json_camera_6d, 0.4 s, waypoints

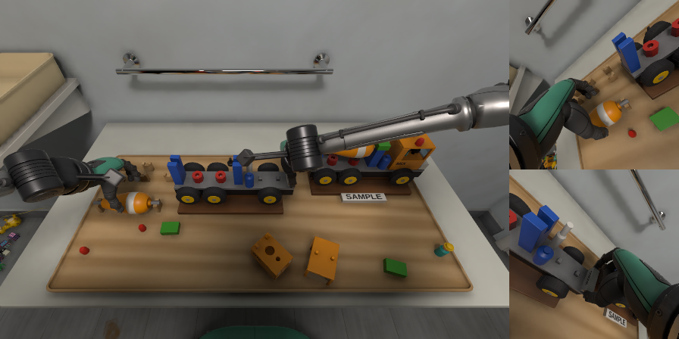R 92 9 582, 15 62 77, -1 -77 63, 31, tips 14 15 124, 15 78 125, 7 45 63, -10 43 56, -22 42 51. L -314 55 559, 0 64 77, -2 77 -64, 74, tips 15 -2 125, 24 -91 125, 6 -92 126, -10 -41 66, -22 -39 60. Base. Head 0 43. Camera 1291, 0 -64 -77
{"right": {"position": [0.092, 0.009, 0.582], "rotation": [-0.989, 0.104, 0.104, -0.015, -0.775, 0.632], "gripper": 0.031, "thumb": [0.014, 0.015, 0.124], "index": [0.015, 0.078, 0.125], "middle": [0.007, 0.045, 0.063], "ring": [-0.010, 0.043, 0.056], "little": [-0.022, 0.042, 0.051]}, "left": {"position": [-0.314, 0.055, 0.559], "rotation": [1.000, 0.015, -0.010, -0.018, 0.766, -0.642], "gripper": 0.074, "thumb": [0.015, -0.002, 0.125], "index": [0.024, -0.091, 0.125], "middle": [0.006, -0.092, 0.126], "ring": [-0.010, -0.041, 0.066], "little": [-0.022, -0.039, 0.060]}, "base": [0.000, 0.000, 0.000], "head": [0.001, 0.751]}

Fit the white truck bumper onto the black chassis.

{"right": {"position": [0.092, 0.017, 0.591], "rotation": [-0.991, 0.088, 0.103, -0.002, -0.773, 0.635], "gripper": 0.015, "thumb": [0.017, 0.047, 0.116], "index": [0.019, 0.047, 0.116], "middle": [0.007, 0.044, 0.064], "ring": [-0.010, 0.043, 0.056], "little": [-0.021, 0.041, 0.052]}, "left": {"position": [-0.314, 0.054, 0.558], "rotation": [1.000, 0.021, -0.015, -0.026, 0.766, -0.643], "gripper": 0.074, "thumb": [0.015, -0.002, 0.125], "index": [0.024, -0.091, 0.125], "middle": [0.006, -0.092, 0.126], "ring": [-0.010, -0.041, 0.065], "little": [-0.021, -0.039, 0.060]}, "base": [0.000, -0.001, 0.000], "head": [0.002, 0.751]}
